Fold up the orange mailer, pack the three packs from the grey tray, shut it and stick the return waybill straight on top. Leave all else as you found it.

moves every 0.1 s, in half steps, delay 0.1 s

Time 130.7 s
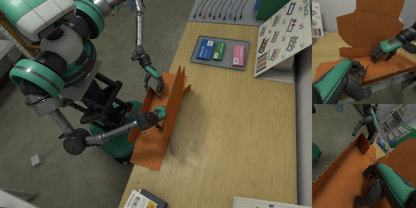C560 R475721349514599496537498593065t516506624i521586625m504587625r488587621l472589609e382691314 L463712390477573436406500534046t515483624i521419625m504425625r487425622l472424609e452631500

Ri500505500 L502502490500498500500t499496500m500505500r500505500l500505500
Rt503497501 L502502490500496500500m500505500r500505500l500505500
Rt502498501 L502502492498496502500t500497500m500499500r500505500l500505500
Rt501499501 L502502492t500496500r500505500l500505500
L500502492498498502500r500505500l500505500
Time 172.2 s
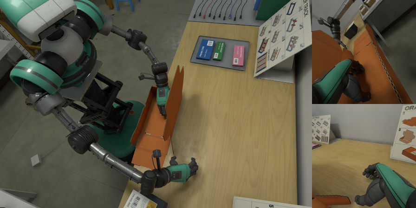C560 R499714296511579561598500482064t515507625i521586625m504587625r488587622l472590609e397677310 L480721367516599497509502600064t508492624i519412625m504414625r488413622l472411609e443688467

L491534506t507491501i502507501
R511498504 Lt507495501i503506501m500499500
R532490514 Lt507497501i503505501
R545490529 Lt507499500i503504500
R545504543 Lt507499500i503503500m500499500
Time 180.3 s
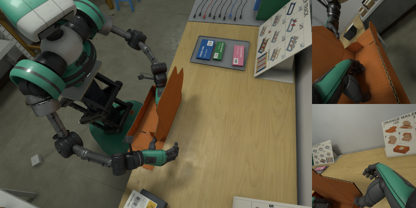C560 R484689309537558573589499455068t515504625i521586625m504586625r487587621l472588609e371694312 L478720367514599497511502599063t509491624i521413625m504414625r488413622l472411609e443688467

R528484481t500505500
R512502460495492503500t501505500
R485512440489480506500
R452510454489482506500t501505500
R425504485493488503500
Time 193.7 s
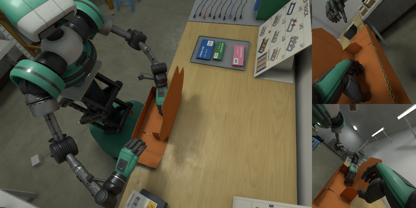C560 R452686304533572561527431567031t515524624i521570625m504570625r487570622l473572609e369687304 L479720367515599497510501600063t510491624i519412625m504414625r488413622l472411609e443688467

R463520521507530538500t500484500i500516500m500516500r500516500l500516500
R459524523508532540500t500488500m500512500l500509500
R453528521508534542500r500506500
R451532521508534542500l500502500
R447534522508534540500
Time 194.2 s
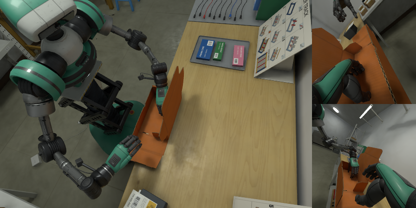C560 R440692309523579557566444550063t515508624i521586625m504586625r487586622l473588609e348692307 L479720367515599497510501600063t510491624i519412625m504414625r488413622l472411609e443688467

R444536524508534540500
R444540524508534542500
R446542524508532542500
R448548525508532542500
R454550528508532542500
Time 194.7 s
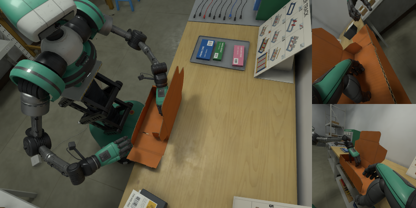C560 R425702315512581557593470523063t515508624i521586625m504586625r487586622l473589609e327692316 L479720367515599497510501600063t510491624i519412625m504414625r488413622l472411609e443688467

R468552528508532540500
R482550527507530536500
R501544525506524530500
R516534521504518523500
R518518512502510513500
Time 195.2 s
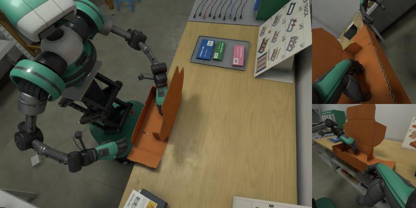C560 R421713322502580560600498500063t515508624i521586625m504586625r487586622l473589609e319690320 L479720367515599497510501600063t510491624i519412625m504414625r488413622l472411609e443688467

hold
R504502499
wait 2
R512502502
R524502503
R540500495502504502500
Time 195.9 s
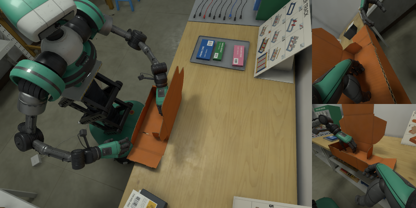C560 R423714323502580560600499498063t515508624i521586625m504586625r487586622l473589609e321690318 L479720367515599497510501600063t510491624i519412625m504414625r488413622l472411609e443688467

R553500490502506502500
R563498492502510500500
R567498499502514498500
R564498515504514499500
R560498528504514499500
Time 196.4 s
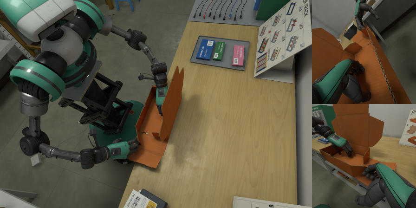C560 R436714322506579561600500490063t515508624i521586625m504586625r487586622l473589609e331692314 L479720367515599497510501600063t510491624i519412625m504414625r488413622l472411609e443688467

R549496542506514499500
R537496550506514499500i500502500
R522498553506514499500
R511500549504514499500i500503500
R502502541502512498500
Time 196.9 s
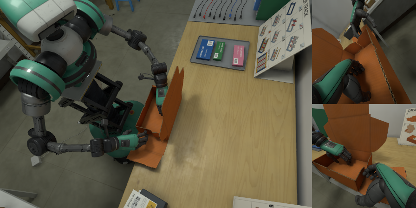C560 R445712332513576564598500480063t515508624i521585625m504586625r487586622l473589609e334695316 L479720367515599497510501600063t510491624i519412625m504414625r488413622l472411609e443688467

R500502531502508498500
R501502516502504500500
hold
Ri501500501
hold
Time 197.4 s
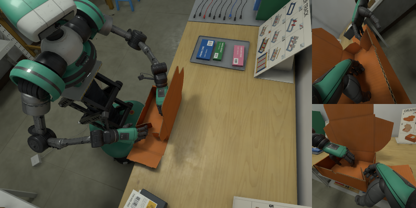C560 R445712339518575564596500474064t515508624i521588625m504586625r487586622l473589609e331697320 L479720367515599497510501600063t510491624i519412625m504414625r488413622l472411609e443688467

Ri501499500
hold
Ri500499500
R502502500t500506500i500502500m500495500r500495500l500497500
R504502503502502500500
R505502505t500505500m500495500r500495500l500497500
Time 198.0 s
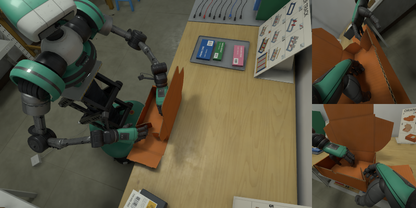C560 R445712339518575564596500474062t515509624i521588626m504585625r487585622l473588610e331697320 L479720367515599497510501600063t510491624i519412625m504414625r488413622l472411609e443688467

R505502507502502500500t500505500m500495500r500495500l500496500
R505500505502502498500m500495500r500495500
R505502505502504498500t500504500m500495500r500495500l500497500
R507502505t500503500m500495500r500495500l500497500
R507502507502502500500t500503500m500495500r500495500l500497500
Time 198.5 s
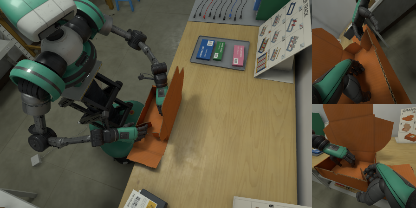C560 R446712340520573565596499471051t515517624i521589625m504577625r487577622l473582610e331698322 L479720367515599497510501600063t510491624i519412625m504414625r488413622l472411609e443688467

Rt500503500m499500500r500495500l500497500
R505502505502502500500t500503500m500501500r500495500l500497500
R505502505502502500500t500503500m500502500r500495500l500497500
R505502507504502501500t500503500r500495500l500497500
R505502507502502500500t500503500r500495500l500497500
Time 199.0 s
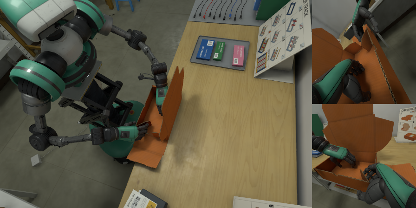C560 R446712342521572566595500469046t515521624i521589625m504576625r487568622l473576610e331699323 L479720367515599497510501600063t510491624i519412625m504414625r488413622l472411609e443688467

R507504505502502500500t500503500r500495500l500497500
R506504503502502500500t500503500r500495500l500497500
R504502501t500503500r500495500l500497500
Rt499503500r500499500l500496500
R504502501500500500500t499503500l500495500
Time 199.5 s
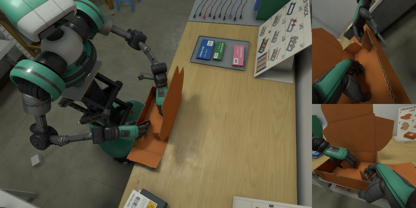C560 R447712343522571567595500468042t516526624i521589625m504576625r487562622l473571610e331699324 L479720367515599497510501600063t510491624i519412625m504414625r488413622l472411609e443688467

Rt500503500l500495500
Rt500503500l500494500
Rt500503500l500494500
Rt500503500l500494500
Rl500494500
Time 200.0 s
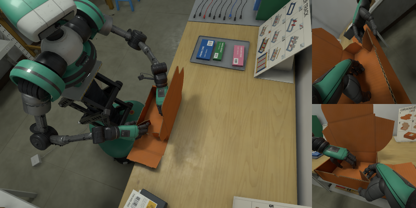C560 R447712343523571566595500468037t515530624i521589625m504576625r487562622l472562610e331699324 L479720367515599497510501600063t510491624i519412625m504414625r488413622l472411609e443688467

Rt500503500l500494500
Rl500494499
Rt500503500
Rt500503500
Rt500503500l500499500
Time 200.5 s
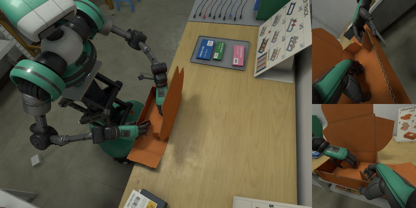C560 R447712343523571566595500468033t515534624i521589625m504576625r487562622l472554609e331699324 L479720367515599497510501600063t510491624i519412625m504414625r488413622l472411609e443688467

Rt500499500i500499500r500509500l499506501
Rt501509496i500494500m500497499r500515500l500526500
Rt502519492i499488500m500494499
Rt503525489i499486499m501492498
R505500497t502520492i500492500
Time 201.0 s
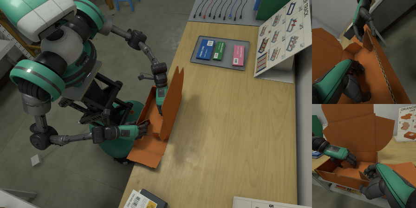C560 R446713344522571567595500468019t515541622i520578625m504571624r487577622l472578609e331699324 L479721367515599497509501600062t510490624i519412625m504414625r488413622l472411609e443688467

Rt503518492i500496500m500495499r501498499
Rt503511495i500498500
Rt504514495i500494499m500492498r500496499l500495500
Ri500494499m500492498
Rt504514495i500495499m500493498r500497500l500495500
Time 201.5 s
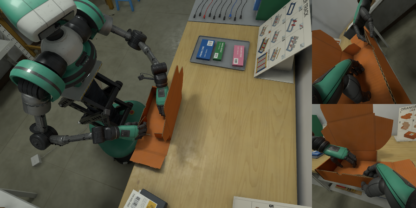C560 R447713343522571567595500468005t514549620i521571625m504567624r488574621l472576609e331699324 L479721367515599497509501600063t510490624i518411625m504414625r488413622l472411609e443688467

Rt505515494i500496499m500492498r500498500l500496500
Rt505516493m500491498r500498500
Ri500496499m500490497r500498500l500497500
Rt505517493r500498500
Rt505518492i500495499m501489496r500498500l501498500
Rr500498500l501498500
Rt506519491m501488496r500498500
Ri500494499r500498500
R516500489498494502500t503509496i500497499m500494498r500499500
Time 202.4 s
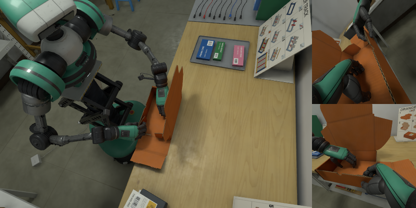C560 R447712343522571567595500468003t514550622i521568624m504566625r488568621l473569609e331699324 L479721367515599497509501600063t510491624i518412625m504414625r488413622l472411609e443688467

R534498470493484503500t499500500i500501500m500500499r500501500l500501500
R542498453491480502500t500500499m500502500r500503500l500502500
R534498450492482500500t499502498i500503500m500504500r500504500l500503500
R516502448494486501500t498505497i500503500m500504500r500504500l500503500
R504500446494486501500t498507497i500503500m500503500r500503500l500503500
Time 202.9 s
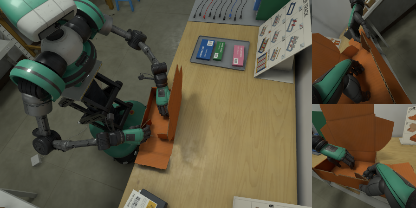C560 R452712336513575565598500481017t516538625i521571624m504568625r488571621l473571609e340697315 L479721367515599497509501600061t509489624i518411625m504414625r488413622l472411609e443688467

R493502442494486501500t498494498i500510501m500508501r500508500l500508500
R483502442494488501500t498480499i500516501m500513501r500513501l500510500
R473504448496488501500t499470499i500518501m500516501r500517501l500513500
R469504461496490501500t500475500i500516500m500515500r500516500l500515498
R480496476489498502500t501487501i500508500m500508500r500508500l500509499
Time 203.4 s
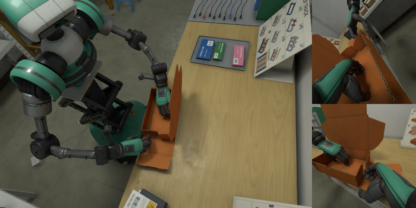C560 R448713324506577563600500490050t514520624i521588626m504582626r488585622l473583609e340693310 L479721367515599497509501600062t508489624i518411625m504414625r488413622l472411609e443688467

R505480497479512502500t501496501i500501500m500502500r500502500l500503500
R528464512467520500500i500497500m500498500r500498500l500498501
R541454520461524492500i500496500m500496500r500496500l500496501
R546450523460524484500i500496500r500496500
R550448526462524474500i500496500r500496500
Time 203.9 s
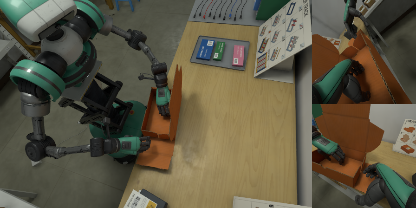C560 R451706323514590542598494479067t515507625i521592626m504587626r487590622l473589609e340690307 L479721367515599497509501600062t508489624i518411625m504414625r488413622l472411609e443688467

R552450528466522467500i500496500r500497500
R553454531468518463500i500496500
R555460533473518460500
R555464533476518457500
R551472532478518455500
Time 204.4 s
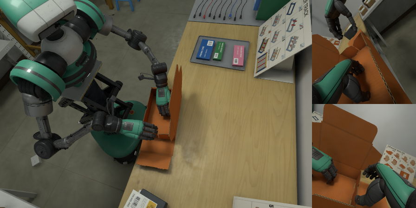C560 R464694330547588513586459469064t515508625i521587626m504586626r488587622l472589609e346699317 L479721367515599497509501600062t508489624i518411625m504414625r488413622l472411609e443688467

R547482532480516455500
R547494521485512464500
R548500505
R547502489
R542502484
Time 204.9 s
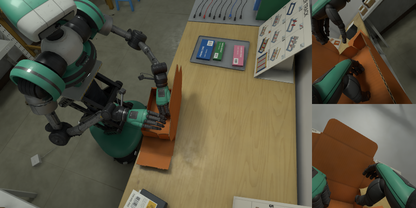C560 R477689334570572497567433468064t515508625i521586626m504586626r488587622l472589609e351707331 L479721367515599497509501600061t508489624i518411625m504414625r488413622l472411609e443688467

R533502488500500500500
R524502492
hold
R500502498
R485502503
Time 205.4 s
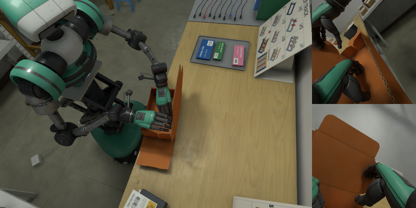C560 R482689332570571497567433468063t515508625i521586626m504586626r488587622l472589609e355707330 L479721367515599497509501600062t508489624i518411625m504414625r488413622l472411609e443688467

R467502510
R460504506498496510500
R465508493493488525500
R473512481488478538500
R474514475489472545500
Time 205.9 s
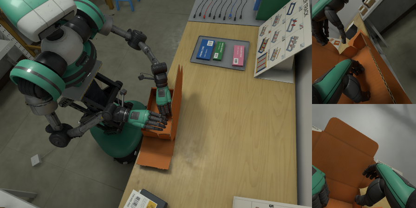C560 R474691333562578498575439473063t515508625i521586626m504586626r488587622l472589609e350702320 L479721367515599497509501600061t508489624i518411625m504414625r488413622l472411609e443688467

R470514474493468546500
R467516471498464542500
R463518468506456534500
R460520466514452521500
R454522465522452502500e435446469
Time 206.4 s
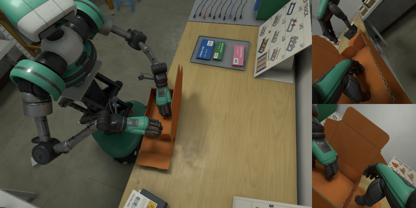C560 R465695327534594507594466500063t515508625i521586626m504586626r488587622l472589609e349686302 L479721367515599497509501600062t508489624i518411625m504414625r488413622l472411609e443688467

R450524462526456483500e424478502
R445528457526462470500e424516536
R441532450524468462500
R435538445521470457500
R432542442519472453500
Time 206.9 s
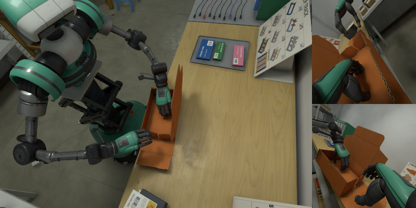C560 R450701317541583539581447527063t515508625i521586626m504586626r488587622l472589609e331687308 L479721367515599497509502600062t508489624i518411625m504414625r488413622l472411609e443688467

R431546438518476450500
R432552432516478450500
R438554433513480454500
R451552437512482460500
R470542455508486471500
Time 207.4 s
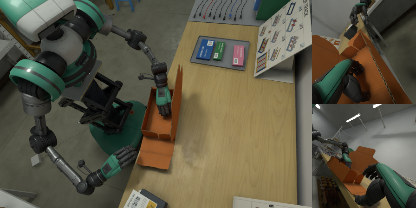C560 R434710301561554558546416531063t515508625i521586626m504586626r488587622l472589609e338698318 L479721367515599497509501600062t508489624i518411625m504414625r488413622l472411609e443688467

R490524480
hold
hold
R502504500500500500500
hold
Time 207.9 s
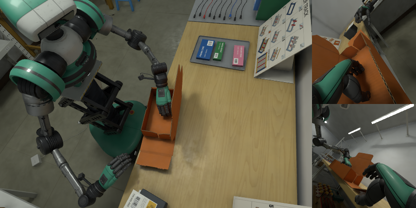C560 R431714297563547562536412530063t515508625i521586626m504586626r488587622l472589609e341698317 L479721367515599497509501600062t508489624i518411625m504414625r488413622l472411609e443688467

hold
R536494485494510509500
R567488472491518517500
R586488478491514515500e532490474
R583496494494504509500
